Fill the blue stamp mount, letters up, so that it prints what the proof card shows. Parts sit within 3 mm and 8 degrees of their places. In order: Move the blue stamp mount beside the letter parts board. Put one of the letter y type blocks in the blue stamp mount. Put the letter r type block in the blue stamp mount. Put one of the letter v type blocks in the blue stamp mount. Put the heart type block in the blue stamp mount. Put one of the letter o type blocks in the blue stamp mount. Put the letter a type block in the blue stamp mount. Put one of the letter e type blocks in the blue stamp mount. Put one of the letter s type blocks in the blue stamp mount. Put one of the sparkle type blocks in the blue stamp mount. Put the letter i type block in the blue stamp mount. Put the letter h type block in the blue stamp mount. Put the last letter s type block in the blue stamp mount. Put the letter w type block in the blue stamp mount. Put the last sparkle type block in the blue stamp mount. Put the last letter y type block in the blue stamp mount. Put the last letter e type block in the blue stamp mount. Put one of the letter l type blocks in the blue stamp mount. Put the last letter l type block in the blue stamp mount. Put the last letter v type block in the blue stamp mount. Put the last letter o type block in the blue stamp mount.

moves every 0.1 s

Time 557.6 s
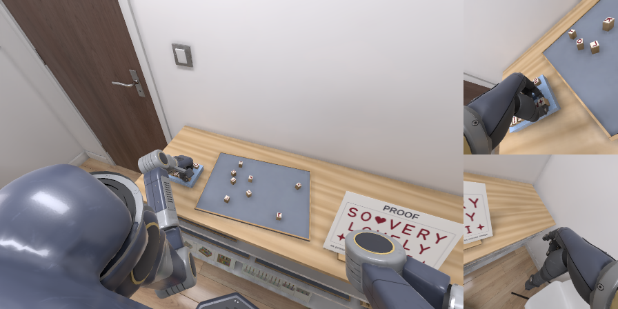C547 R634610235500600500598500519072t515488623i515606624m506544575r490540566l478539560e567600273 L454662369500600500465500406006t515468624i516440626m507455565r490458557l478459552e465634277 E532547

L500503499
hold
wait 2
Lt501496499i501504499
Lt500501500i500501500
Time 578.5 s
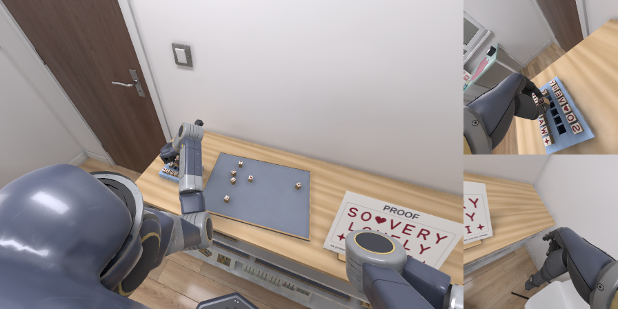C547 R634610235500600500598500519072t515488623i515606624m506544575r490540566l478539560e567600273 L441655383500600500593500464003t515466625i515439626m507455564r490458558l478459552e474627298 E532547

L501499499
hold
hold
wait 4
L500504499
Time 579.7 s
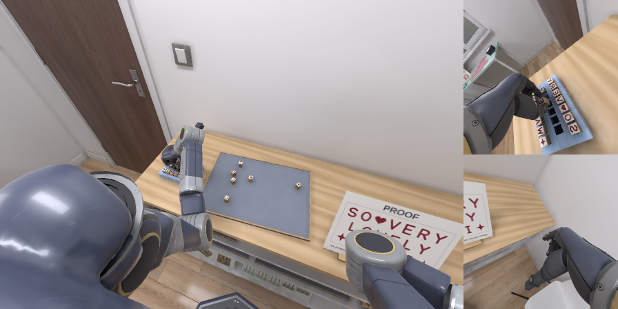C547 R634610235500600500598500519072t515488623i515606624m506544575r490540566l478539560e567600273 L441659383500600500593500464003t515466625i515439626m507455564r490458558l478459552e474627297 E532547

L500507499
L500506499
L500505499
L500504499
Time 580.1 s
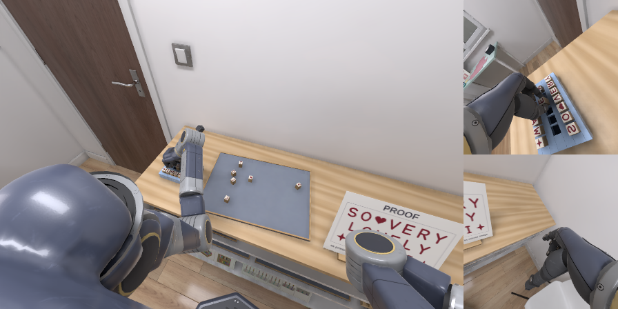C547 R634610235500600500598500519072t515488623i515606624m506544575r490540566l478539560e567600273 L441662383500600500593500464003t515466625i515439626m507455564r490458558l478459552e474628297 E532547

L500503499
hold
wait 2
Lt500496499i500504499
Lt501500500i500501500
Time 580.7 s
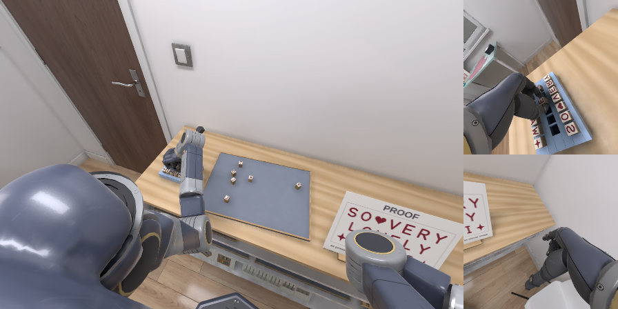C547 R634610235500600500598500519072t515488623i515606624m506544575r490540566l478539560e567600273 L441663383500600500593500464004t515466625i515439626m507455564r490458558l478459552e474628296 E532547

Lt500502500i500499500
Lt500503500i500497500
Lt500503500i500496500
Lt500506500i500494500m500500502r500500502l500500502
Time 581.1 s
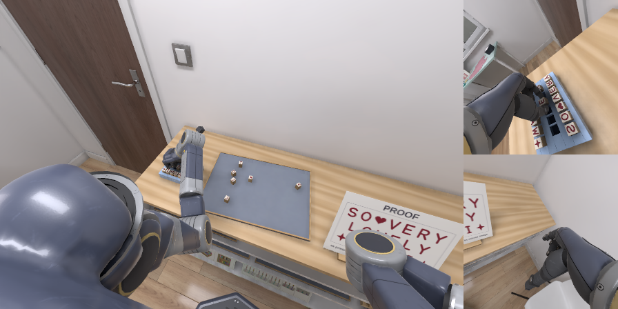C547 R634610235500600500598500519072t515488623i515606624m506544575r490540566l478539560e567600273 L441663383500600500593500464009t515470625i515435626m507455564r490458558l478459552e474628296 E532547

Lt500504500i500497500m500501505r500502503l500502504
Lm500500504r500503504l500501503
Lt500500499i500501499m499499504r500502503l501502503
Lm499499503l501501503
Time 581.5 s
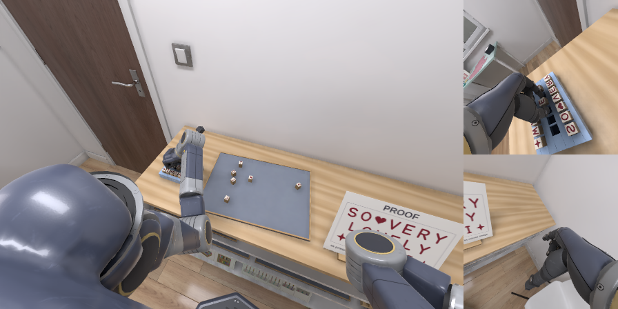C547 R634610235500600500598500519072t515488623i515606624m506544575r490540566l478539560e567600273 L441663383500600500593500464013t515473624i516433625m506455570r490461562l479461557e474628296 E532547

L500494499r500500502
L500485499m500500502r500500502l500500502
L505480496499505501500m500500502
L515482489496514502500r500499501l500500501
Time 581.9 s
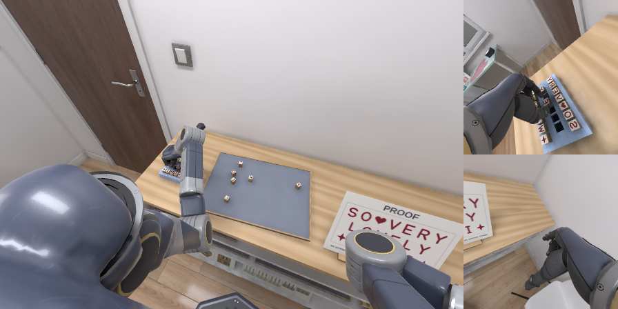C547 R634610235500600500598500519072t515488623i515606624m506544575r490540566l478539560e567600273 L443657382499600499591501459013t515472624i516433625m506455572r491461564l479461559e474628297 E532547

L525489483495521503500m500500501r500499501
L530495479494525504500m500501501
L532500478493528505500r499499501
L533501478494529505500m500501501
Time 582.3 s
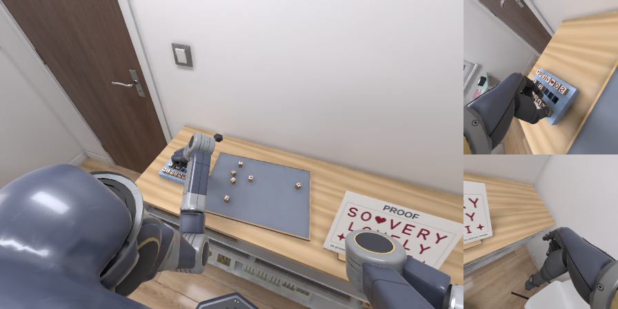C547 R634610235500600500598500519072t515488623i515606624m506544575r490540566l478539560e567600273 L454655375491599492572501431013t515472624i516433625m506456573r490460565l479461559e472631287 E532547

L533501478495528505500r500500501
L532502478495528506500
L532502477496528507500
L533501477497528507500
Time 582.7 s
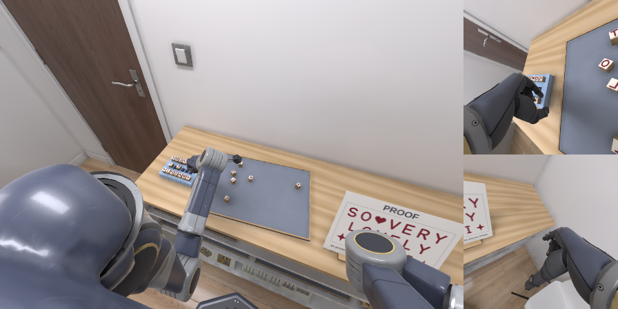C547 R634610235500600500598500519072t515488623i515606624m506544575r490540566l478539560e567600273 L470656364476597492532500405012t515473624i516433625m506457574r490460566l479461559e467634275 E532547

L533501477498528507500
L533502477499528507500
L532502476499528507500
L532502476500528508500
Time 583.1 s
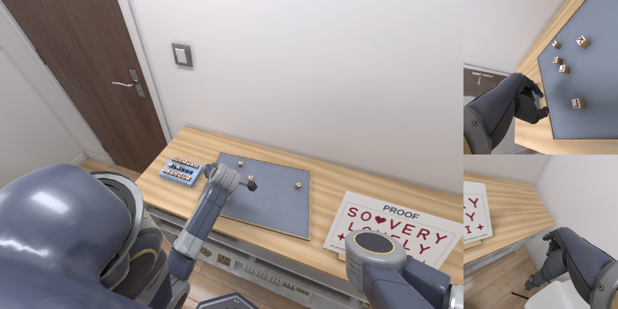C547 R634610235500600500598500519072t515488623i515606624m506544575r490540566l478539560e567600273 L484656355464593504489500401012t515473624i516433625m506457574r490460566l479461559e461635265 E532547

L530502477501527507500
L528502478502525506500
L522505483502519505500
L513510489501512503500
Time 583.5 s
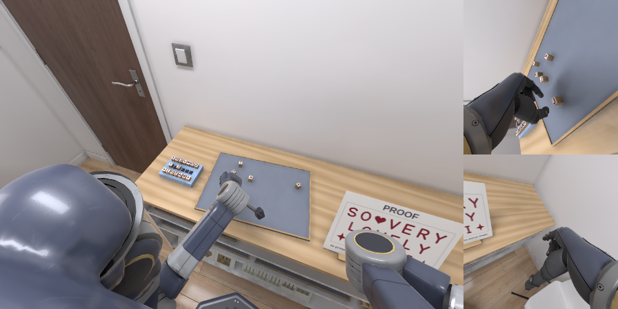C547 R634610235500600500598500519072t515488623i515606624m506544575r490540566l478539560e567600274 L495658347459589519457500410012t515472624i516433625m506457574r490460566l479461559e454634259 E532547

L506511494500506501500
hold
hold
hold
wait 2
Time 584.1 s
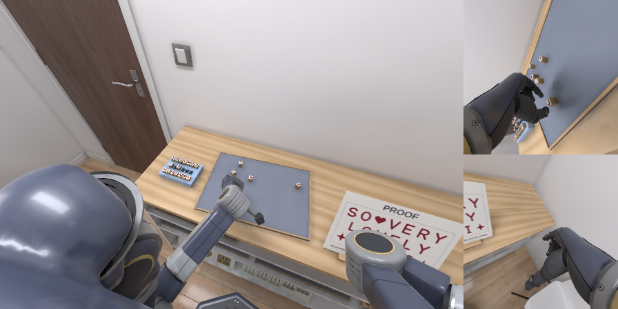C547 R634610235500600500598500519072t515488623i515606624m506544575r490540566l478539560e567600273 L496660346459589520454500411012t515473624i516433625m506457574r490460566l479461559e453633258 E532547

L498500500
hold
hold
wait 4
L500505499500501500500t500501500i499499500
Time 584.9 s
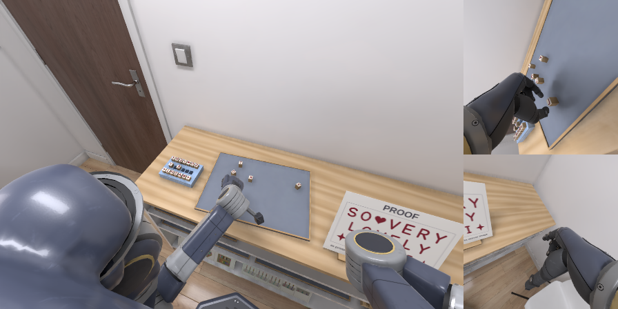C547 R634610235500600500598500519072t515488623i515606624m506544575r490540566l478539560e567600273 L496661346459589520455500411012t515473624i516433625m506457574r490460566l479461559e453633258 E532547

L500511498
L500513498
L500511499
L500506499
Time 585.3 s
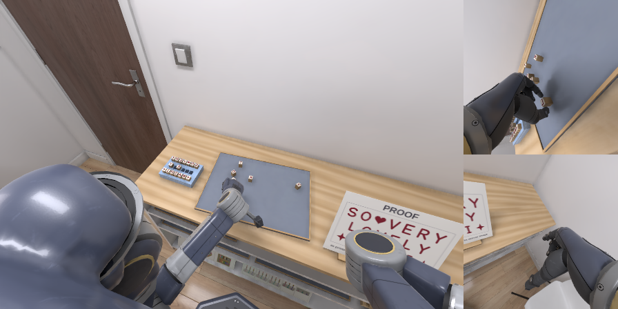C547 R634610235500600500598500519072t515488623i515606624m506544575r490540566l478539560e567600273 L496666346459589521454500411014t515473624i515433625m506457574r490460566l479461559e452633257 E532547

hold
hold
hold
Lt500496500i500504500
hold
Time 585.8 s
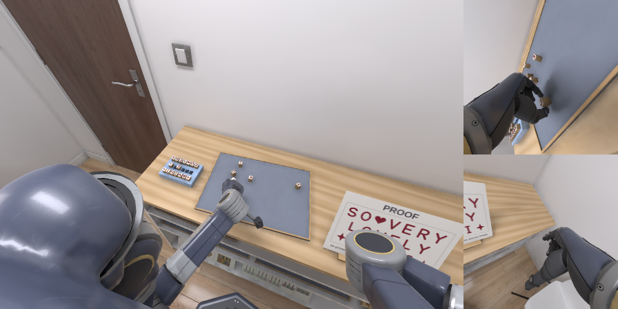C547 R634610235500600500598500519072t515488623i515606624m506544575r490540566l478539560e567600273 L496666346459589521454500411011t515472624i515434625m506457574r490460566l479461559e451633256 E532547

Lt500496500i500504500
Lt500497500i501504500
Lt500497500i501504500
Lt500497500i500504500
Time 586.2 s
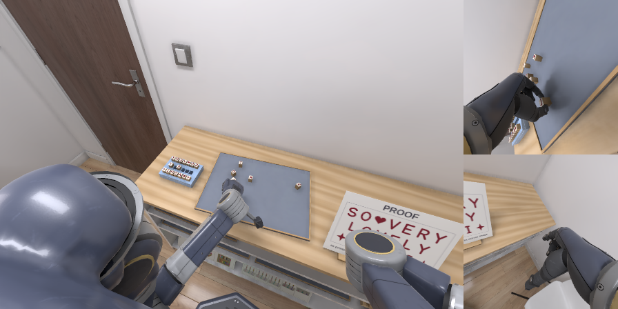C547 R634610235500600500598500519072t515488623i515606624m506544575r490540566l478539560e567600273 L496666346459589521454500411006t515469624i516438626m506457574r490460566l479461559e451633256 E532547

Lt500499499i500502499
Lt501495498i501506498m500500498r500500498l500500498
L499496500t501494498i501506498m500500497r500500497l501500497
L499487500m500500497r500500497
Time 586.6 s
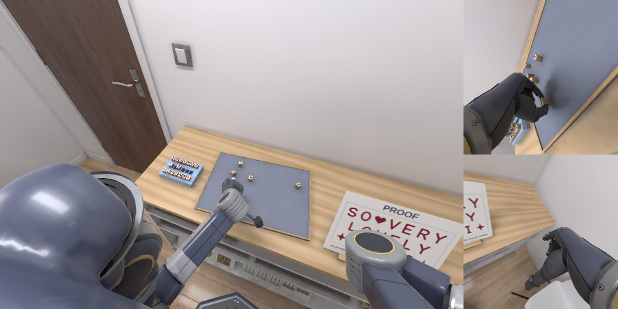C547 R634610235500600500598500519072t515488623i515606624m506544575r490540566l478539560e567600273 L496665346459589521454500411005t515468624i516439625m506457572r490460564l479461557e451633256 E532547

L498476501t500494499m500500497r500500497l501499497
L495466503m500500497r500500497
L484469512500498500500m500500497r500500497l500500498
L469483525500497500500m500500497r500500497l500500498
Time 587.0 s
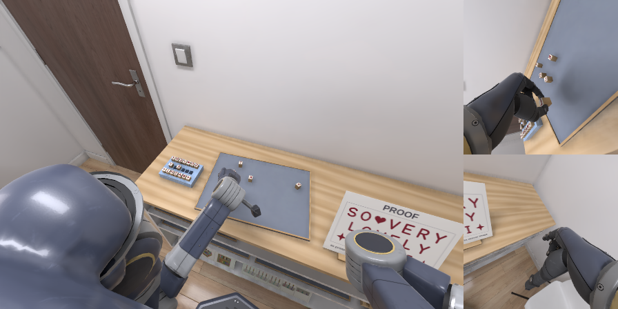C547 R634610235500600500598500519072t515488623i515606624m506544575r490540566l478539560e567600274 L491653350459589520455500411005t515468624i516439625m506456568r490460560l479460554e455634259 E532547

L459495533500497500500
L456499535500497500500m500500497r500499498
L455499534501497500500m500499498l500499499
L456499534501497500500
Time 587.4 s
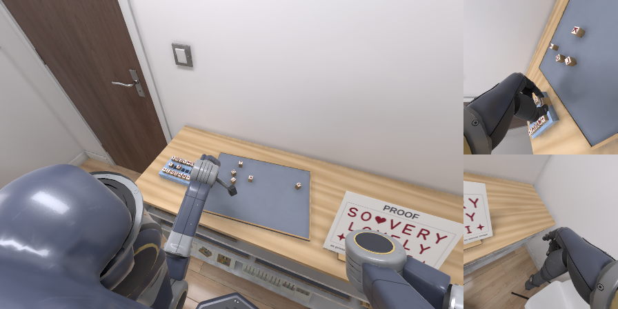C547 R634610235500600500598500519072t515488623i515606624m506544575r490540566l478539560e567600273 L474652363459589518459500409005t515468624i516439625m506456565r491459558l479460553e461634263 E532547

L459499532501497500500r499499499l500499499
L463499530500497500500
L471502523500497500500
L481506514
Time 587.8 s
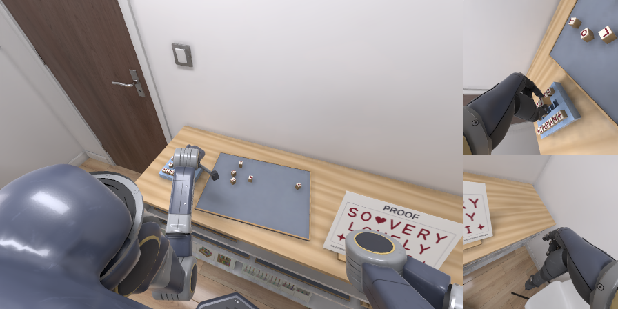C547 R634610235500600500598500519072t515488623i515606624m506544575r490540566l478539560e567600273 L458653377458589516463499407006t515468624i516439625m506455565r490459557l478459552e466634273 E532547

L490507506
hold
hold
hold
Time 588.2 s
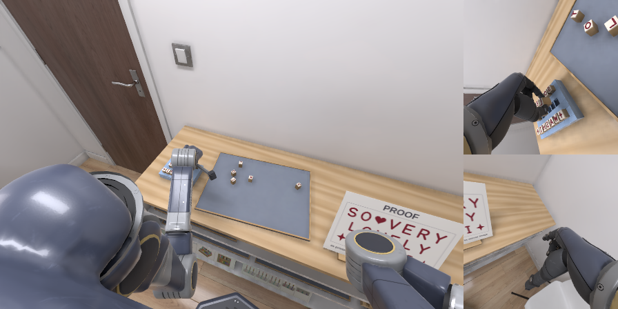C547 R634610235500600500598500519072t515488623i515606624m506544575r490540566l478539560e567600273 L456655378458589516464500407006t515468624i516439625m506455565r490459557l478459552e466634274 E532547

hold
hold
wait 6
L500503498500499500500
L500507498500498500500
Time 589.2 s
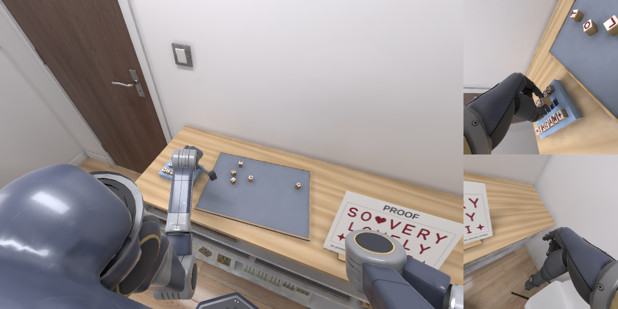C547 R634610235500600500598500519072t515488623i515606624m506544575r490540566l478539560e567600273 L456656378458589516464500407006t515468624i516439625m506455565r490459557l478459552e466634274 E532547

L499509498500498500500
L499509499
L499508499
L500507499
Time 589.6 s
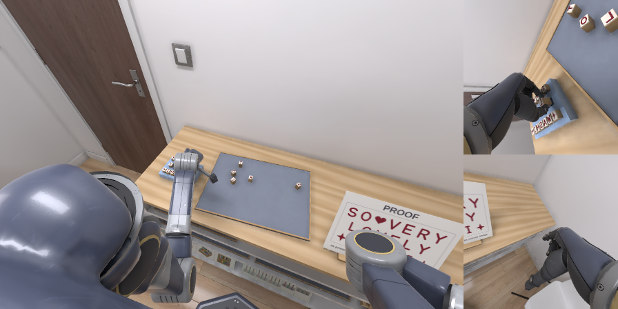C547 R634610235500600500598500519072t515488623i515606624m506544575r490540566l478539560e567600273 L456660378457589515466500406006t515468624i516439625m506455565r490459557l478459552e466634272 E532547

L500506499
L500505499
L499504499
L499503499
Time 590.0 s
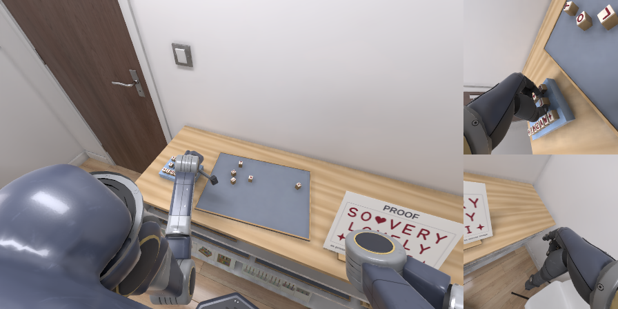C547 R634610235500600500598500519072t515488623i515606624m506544575r490540566l478539560e567600273 L456662378457589515466500406006t515468624i516439625m506455565r490459557l478459552e465634272 E532547

hold
hold
hold
Lt501497499i500503499
Lt500501500i500501500
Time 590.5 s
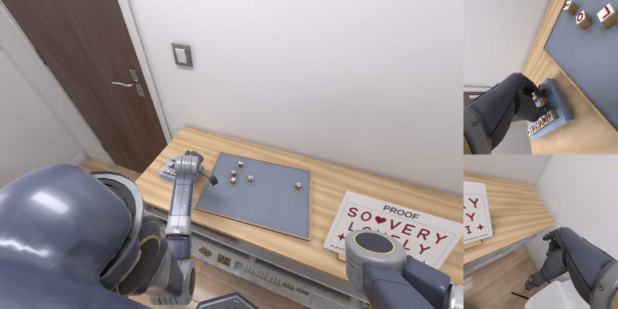C547 R634610235500600500598500519072t515488623i515606624m506544575r490540566l478539560e567600273 L456662378457589515466500406006t515468624i515438625m506455565r490459557l478459552e465634272 E532547

Lt500502500i500499500
Lt500503500i500497500
hold
hold
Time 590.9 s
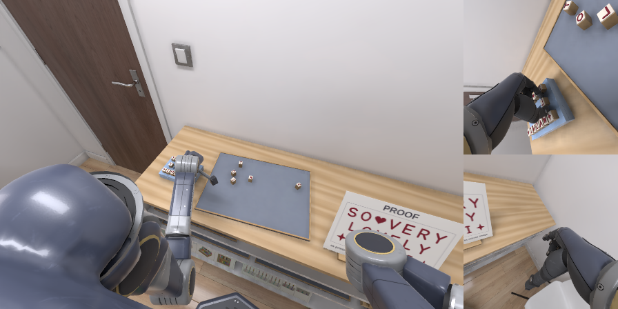C547 R634610235500600500598500519072t515488623i515606624m506544575r490540566l478539560e567600273 L456662378457589515466500406010t515471624i516436625m506455565r490459557l478459552e465634271 E532547

Lt500501500i500499500m500500502r500500502l500500502
hold
L500494499
L501486499l500501500
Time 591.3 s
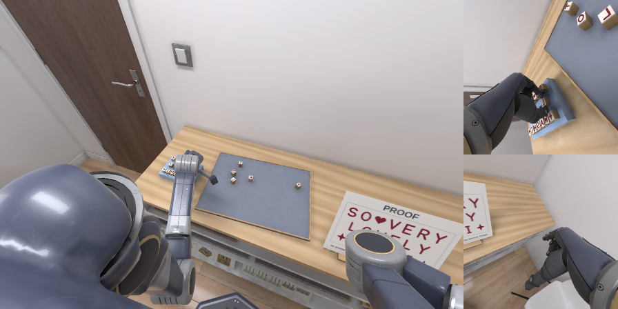C547 R634610235500600500598500519072t515488623i515606624m506544575r490540566l478539560e567600273 L456660378457589515466500406011t515472624i516435625m506455567r490459559l478459554e465634272 E532547

L510482498499502497500i500499500m500500502r500500502l501501502
L525484494497507493500t500501500m500499503r500501504l501502503
L539490491496512489500m500499503r500501505l501501504
L548497489494514486500i499500500m500500502r500501503l501501503
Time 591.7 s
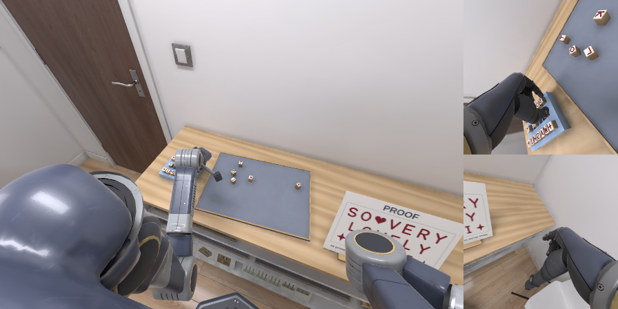C547 R634610235500600500598500519072t515488623i515606624m506544575r490540566l478539560e567600273 L469655375470594515454500411013t515472624i516434625m507455570r490460564l479461558e466634274 E532547

L553501488492515486500m500500502r500500502l500500502
L554502488491516486500m500500502r500500502
L551502489490515487500l500500501
L546502491490513488500m500500502
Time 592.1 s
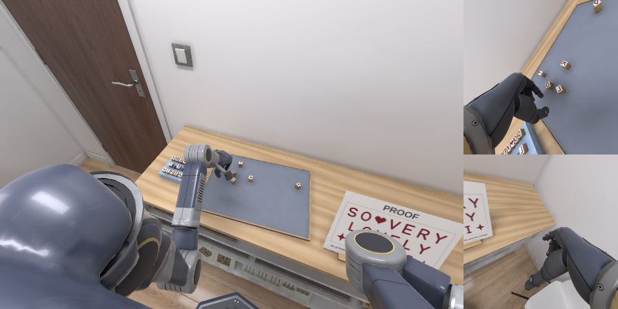C547 R634610235500600500598500519072t515488623i515606624m506544575r490540566l478539560e567600273 L493657370492600506435499424013t515472624i515434625m507455572r490460566l479461559e468634278 E532547

L536505493493510491500
L521510495496506494500
L509510497498503497500m499501501
hold
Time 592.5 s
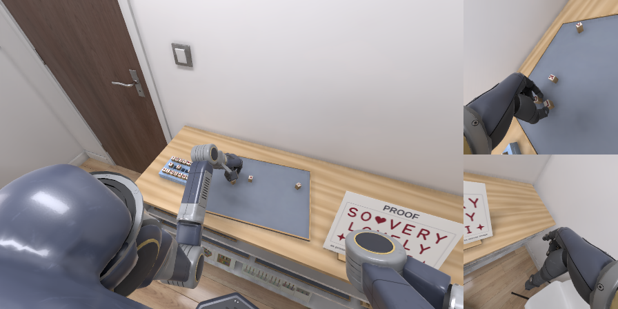C547 R634610235500600500598500519072t515488623i515606624m506544575r490540566l478539560e567600273 L502660368500600500429500430012t515472624i515434625m506456573r490460566l479461560e469633280 E532547

Lm500501501
L499500499
hold
hold
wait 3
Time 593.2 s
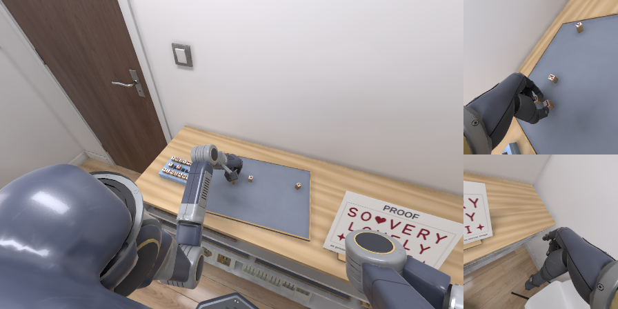C547 R634610235500600500598500519072t515488623i515606624m506544575r490540566l478539560e567600273 L502660368500600500429500429012t515472624i515434625m506456574r490460566l479461560e469633280 E532547

L499505499t500501500i500499500
L498510499
L498512499
L499511500
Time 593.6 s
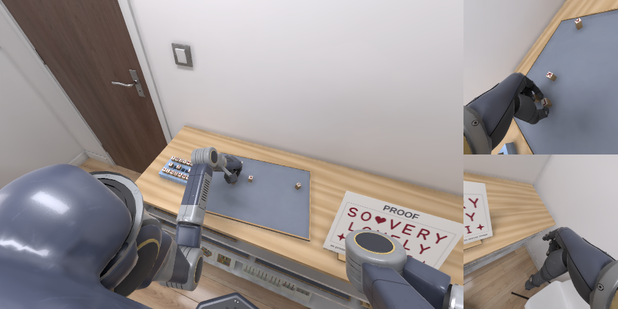C547 R634610235500600500598500519072t515488623i515606624m506544575r490540566l478539560e567600273 L501664368500600500429500429013t515473624i515433625m506456574r490460566l479461560e469633279 E532547

L500507499
hold
hold
hold
Lt500496500i500504500
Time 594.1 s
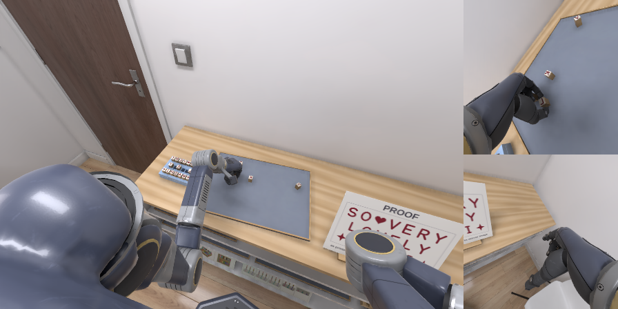C547 R634610235500600500598500519072t515488623i515606624m506544575r490540566l478539560e567600273 L502666368500600500429500429013t515473624i515433625m506456574r490460566l479461560e469634278 E532547

hold
Lt500496500i500505500
Lt500497500i500505500
Lt500497500i500505500
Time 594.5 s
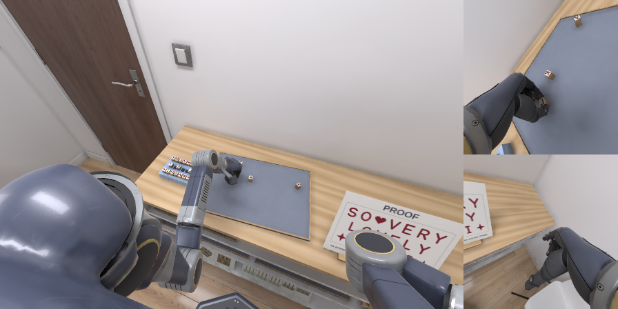C547 R634610235500600500598500519072t515488623i515606624m506544575r490540566l478539560e567600273 L502666368500600500429500429007t515469624i515438626m506456574r490460566l479461560e469634278 E532547

Lt501500500i500501500
Lt501496499i501505498m500500499r500500499l500500499
Lt501494498i501507497m500500497r500500497l501500497
L499495500t500492498i501507498
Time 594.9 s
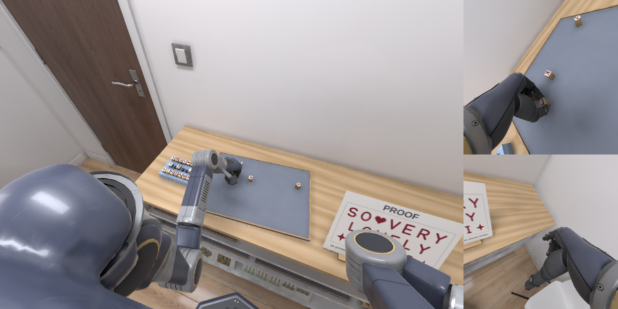C547 R634610235500600500598500519072t515488623i515606624m506544575r490540566l478539560e567600273 L502666368500600500429500429006t515469624i516440625m507456573r490460565l479461558e469634278 E532547

L500486500m500500497r500500497l501499497
L496475500500499500500m500500497r500500497
L490466501499498500500m500500497r500500497l500500498
L476470506500496500500m500500497r500500497l500500498
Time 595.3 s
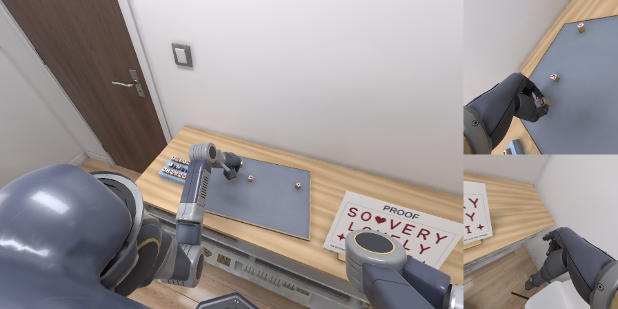C547 R634610235500600500598500519072t515488623i515606624m506544575r490540566l478539560e567600273 L500656369500600500430500428005t515468624i516440625m507456569r490460561l479460555e470633281 E532547

L458485511500493500500
L447496513500490500500m500500497r500499498l500499498
L443499514500490500500
L443499514500490500500
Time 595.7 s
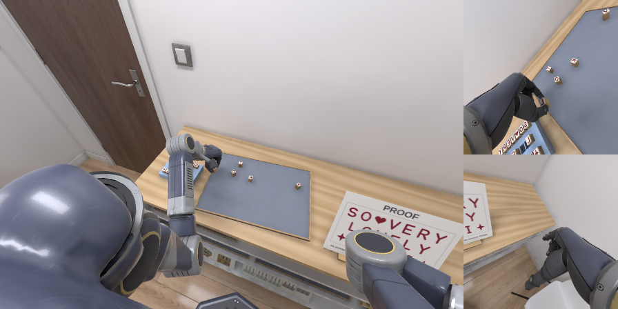C547 R634610235500600500598500519072t515488623i515606624m506544575r490540566l478539560e567600273 L479652374500600500440500420005t515468624i516440625m507456566r490459558l478460553e469632286 E532547

L444499514500490500500m500499499r500499499l500499499
L445499514500490500500
L444499513500489501500
L446499512500490501500
